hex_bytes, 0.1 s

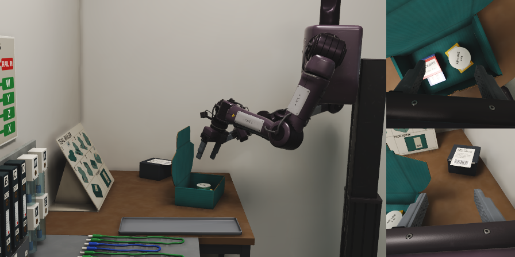R 133 385 2066, -87 47 15, 16 -2 99, 70. L 64 417 1882, -34 94 11, 68 16 72, 75. Base. Camera 589, 0 16 99, 100 -3 0

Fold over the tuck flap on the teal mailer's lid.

84F7F58778EE7E97355C782B7A973789589093451B800800800
